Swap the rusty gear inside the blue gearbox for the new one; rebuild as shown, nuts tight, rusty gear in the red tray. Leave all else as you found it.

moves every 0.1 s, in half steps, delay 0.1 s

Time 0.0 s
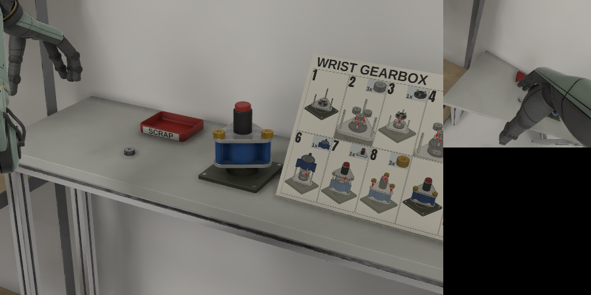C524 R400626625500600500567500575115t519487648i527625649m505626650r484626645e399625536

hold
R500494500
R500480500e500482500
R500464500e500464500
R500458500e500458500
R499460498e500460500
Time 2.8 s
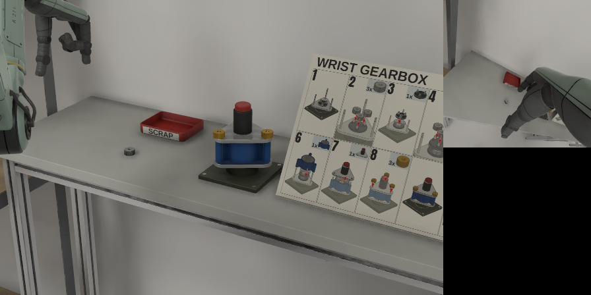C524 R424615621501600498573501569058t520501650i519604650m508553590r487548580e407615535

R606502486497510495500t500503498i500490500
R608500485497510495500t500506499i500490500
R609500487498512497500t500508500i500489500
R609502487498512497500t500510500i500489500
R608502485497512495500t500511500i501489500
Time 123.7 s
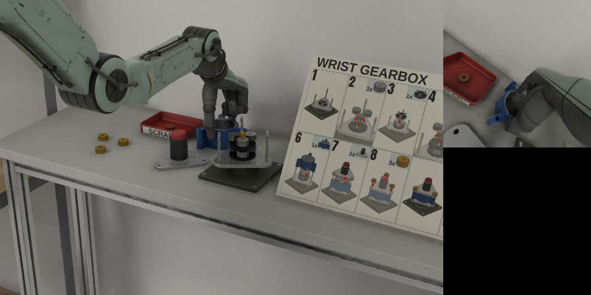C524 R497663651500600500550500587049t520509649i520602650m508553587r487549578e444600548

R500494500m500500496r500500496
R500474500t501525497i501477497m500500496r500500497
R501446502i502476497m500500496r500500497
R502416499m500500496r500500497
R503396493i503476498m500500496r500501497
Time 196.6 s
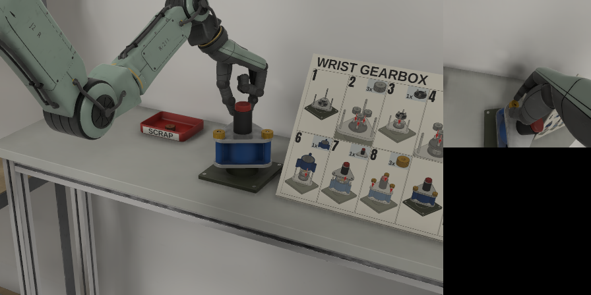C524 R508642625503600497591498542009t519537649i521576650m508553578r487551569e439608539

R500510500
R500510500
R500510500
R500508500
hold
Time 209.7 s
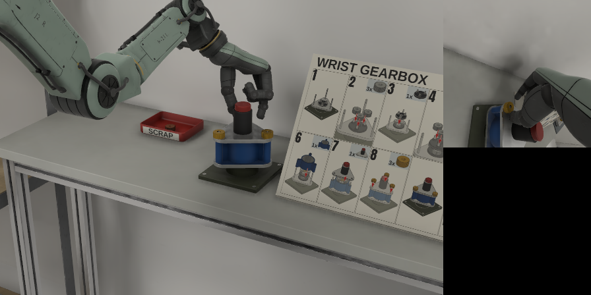C524 R512645625515595474590498543018t514529649i520581650m508552590r487549580e439603547

R492498524t508505500
R501500526t509507499
R495500521t509509499
R476500511t506511498
R465498495t502508499
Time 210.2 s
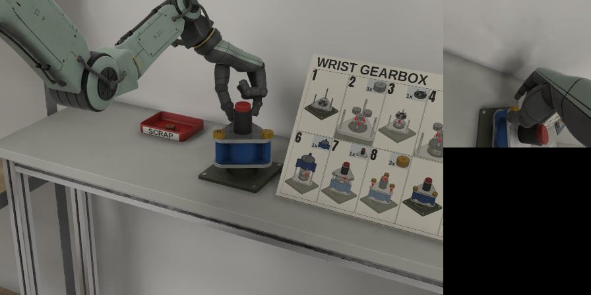C524 R509645630515595474590498543016t523532649i520581650m508552590r487549580e438601550

R463498474t498500500
R480500470t496497500
R502500482t496496500
R515504483
R513504477i500495499
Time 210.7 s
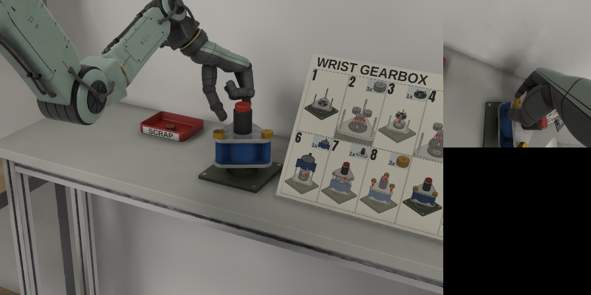C524 R504645626516596475590497544017t520532648i520585651m508552590r487549580e435605546

R507502474i499494499
R499502474i500492499
R507502478i500490499
R527502489i501488499
R538502503i501490498
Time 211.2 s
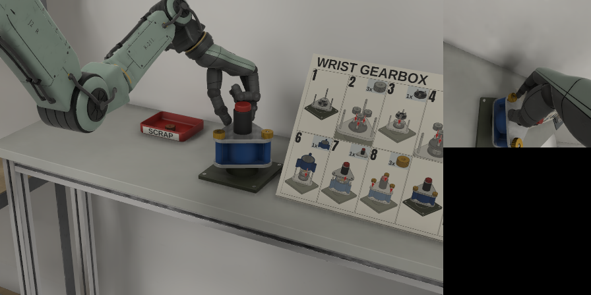C524 R507645621515596475590497543017t520532648i520582650m508552590r487549580e436607543

R537502523i500498500
R521502527t500500501i500503500
R496500519i499505501
R484500516
R486500519t505503500
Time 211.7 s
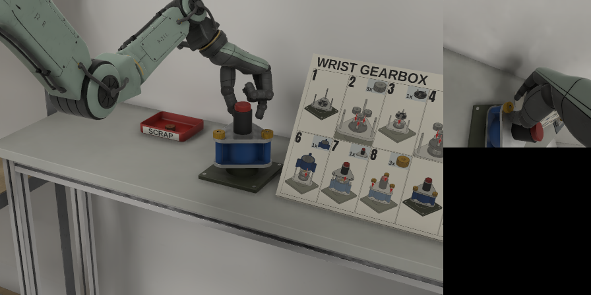C524 R511645625515595474590498543019t515528649i520580650m508552590r487549580e439603547

R494500523t506504500
R501500526t507506499
R491500523t509508499
R474500515t510512499
R464500497t506511498
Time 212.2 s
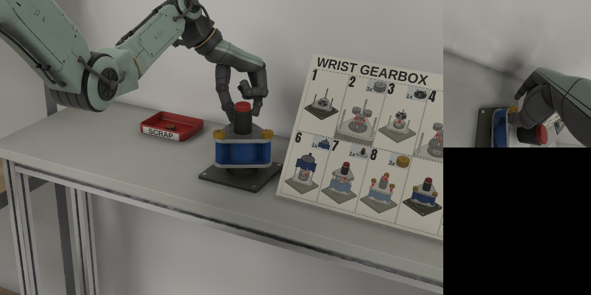C524 R508645630515595474590498543015t522532649i520580650m508552590r487549580e438601550

R466498475t499502500
R479498468t496497500
R501500480
R514504481
R515504476i499495499
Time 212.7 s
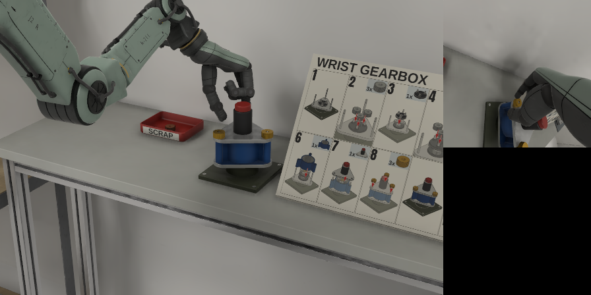C524 R504645626516596475590497544017t520532649i521585651m508552590r487549580e435605546

R510502472
R502502467i499493498
R508502476i500491498
R527502489i501489498
R538502506i500491498
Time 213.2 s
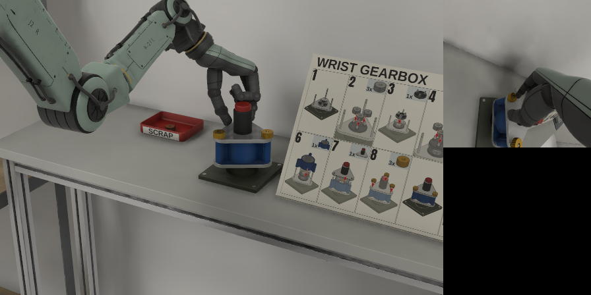C524 R507645620515596475590497543017t520531649i520582650m508552590r487549580e436607543

R537502523i500499500
R521502527i499503501
R496502519i499504501
R484500516
R485498520t506503500
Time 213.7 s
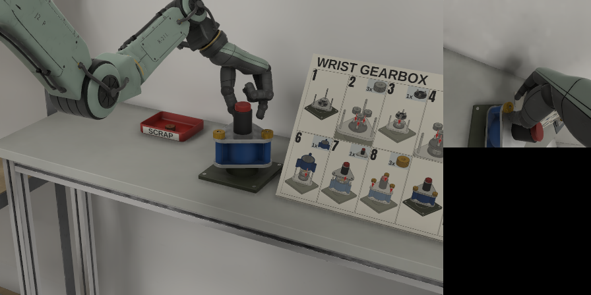C524 R512645625515595474590498543019t515528649i520580650m508552590r487549580e439603547

R492498524t507504500
R501500526t508506500
R495500521t507509499
R476500511t505511499
R476498492t502508499
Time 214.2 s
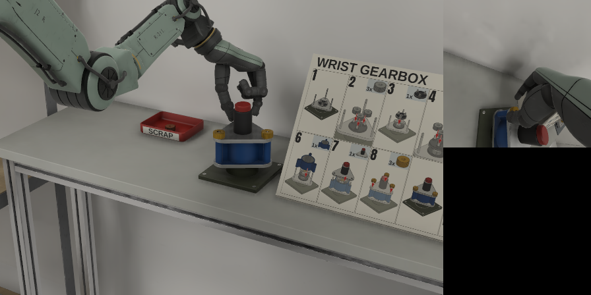C524 R509645630515595474590498543016t522531649i520580650m508552590r487549580e438601550

R495496472t498500500
R509496467t497497500
hold
Rt498498500
Rt499499500
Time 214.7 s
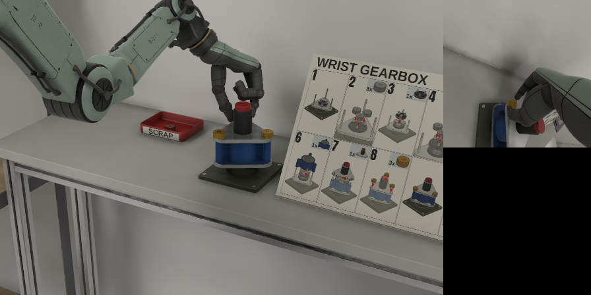C524 R508645625515596475590497543015t520532649i520580650m508552590r487549580e437604546

hold
hold
R501472497
R499448491501500502500t500498500i500503500
R488444472505500504500t499494500i499506500
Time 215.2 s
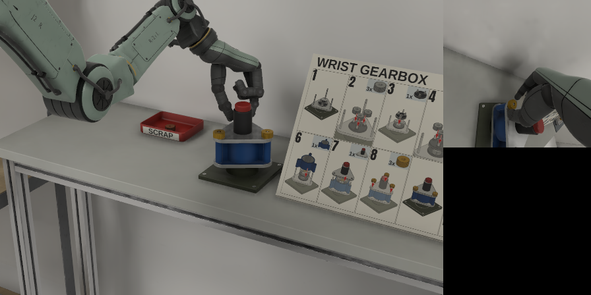C524 R508639625515596475590497543016t520531649i520581650m508552590r487549580e437604547

R478450450509500506500t499491500i499509500
R473452439513500508500t500489500i499511500
R472454430515500512500t500489500i499511500
R470456426515500512500t500489500i500510500
R469456425517500510500i500507500
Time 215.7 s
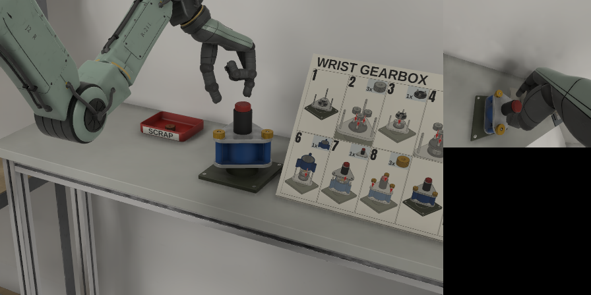C524 R501626610508599487590498543036t519518649i519595650m508552590r487549580e434613533

R466456421516500513500
R471462432512500511500
R479474451508500509500
R489486473504500507500
hold
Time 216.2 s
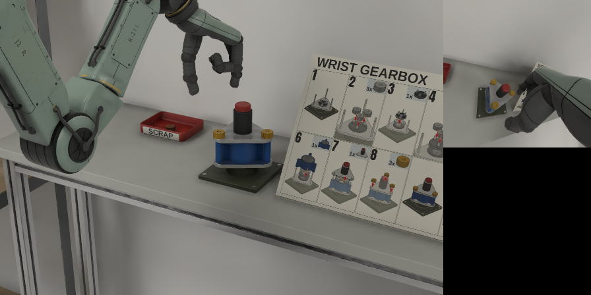C524 R493616593500600501590500543044t519513649i519600650m508552590r487549580e432617523

hold
hold
hold
hold
hold
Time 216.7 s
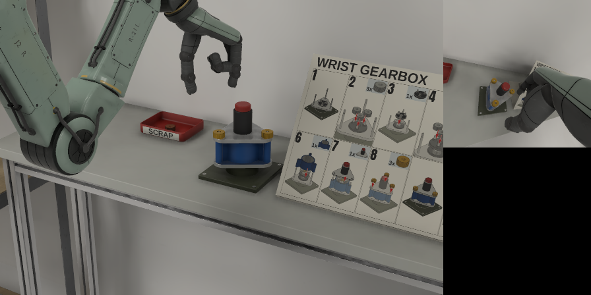C524 R493616593499600500590500543044t519513649i519600650m508552590r487549580e432617523

hold
hold
hold
hold
hold
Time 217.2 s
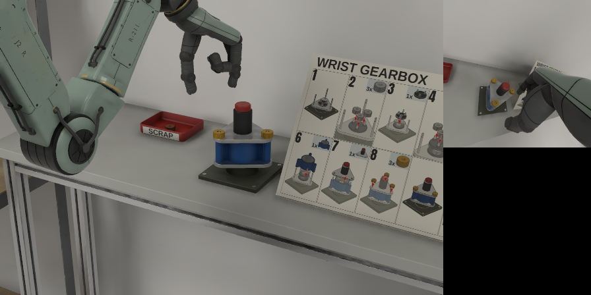C524 R493616593499600500590500543044t519513649i519600650m508552590r487549580e433617523

hold
hold
hold
hold
hold
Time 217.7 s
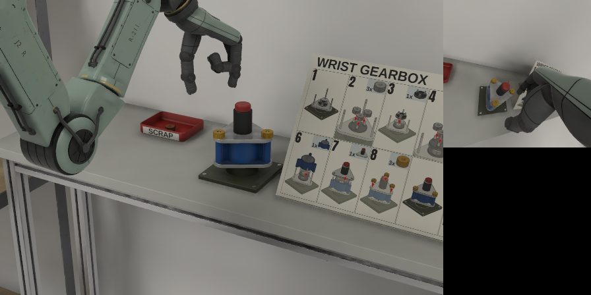C524 R493616593499600500590500543044t519513649i519600650m508552590r487549580e433617523

done
